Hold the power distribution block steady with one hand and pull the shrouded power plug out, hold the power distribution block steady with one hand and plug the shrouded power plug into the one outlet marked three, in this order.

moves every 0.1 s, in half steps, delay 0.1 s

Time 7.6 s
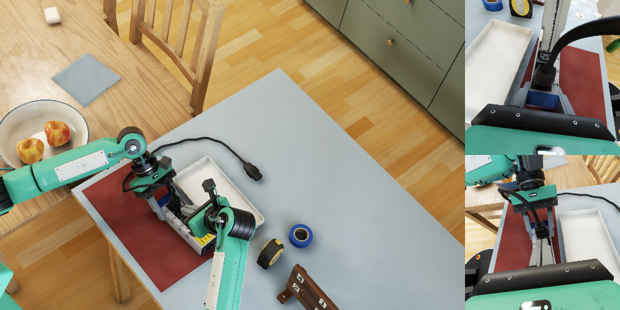C557 R510894462448568551570500571012e525887347 L503910469551570450430500429050e390888460

R499500498
R496500502
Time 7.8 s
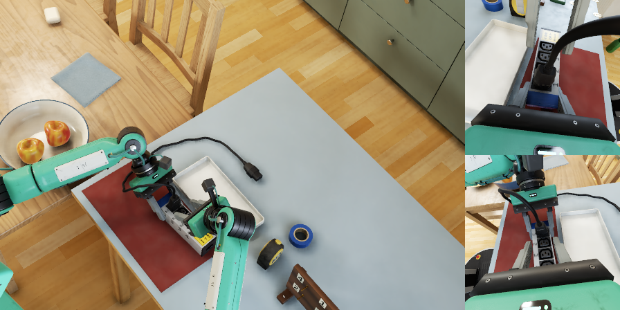C557 R510894462448568551570500571048e525887347 L503910469551570450430500429050e390888460

R483508515 L497506499
R467516529 L497514499
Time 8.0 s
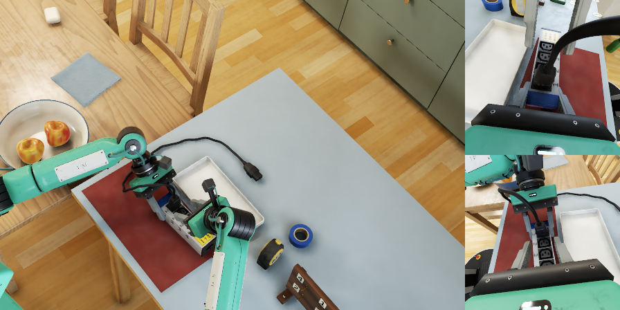C557 R510894462448568551570500571048e525887347 L503910469551570450430500429050e390888460

R460526537 L497520499
R465528537502502499500 L497526499
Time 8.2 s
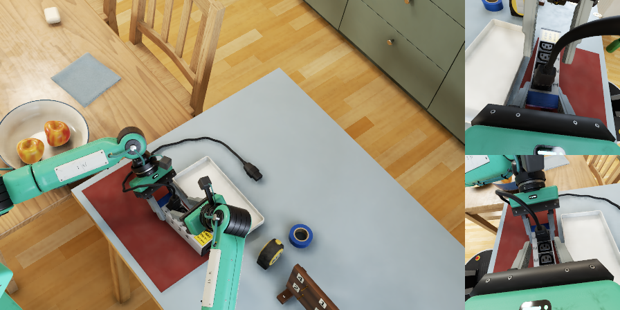C557 R506896465448568551570500571048e523887350 L503910469551570450430500429050e390888460

R476522525 L497528499
hold
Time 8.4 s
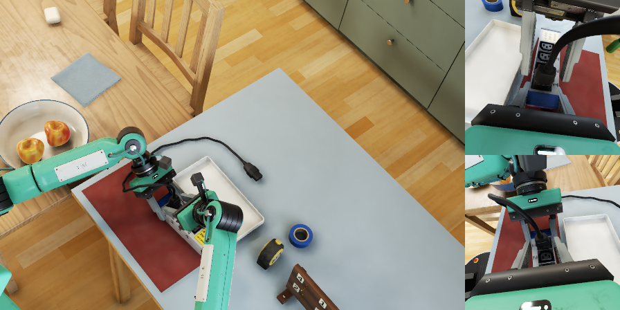C557 R502900470448568552570500571048e520888353 L503910469552570450430501429050e391888460

hold
R503500501501500502460
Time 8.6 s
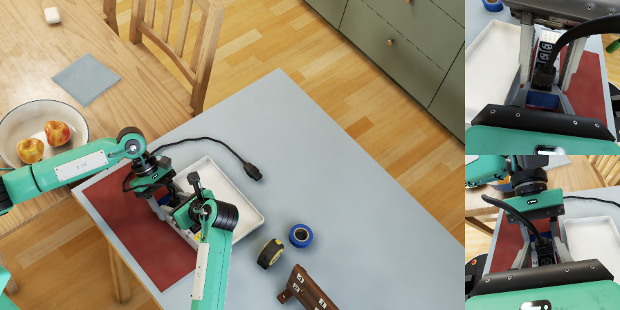C557 R501900470448568552571499571048e520888353 L503910469552569450430501429050e391888460

R501500502501500502460
R500500500500500500460
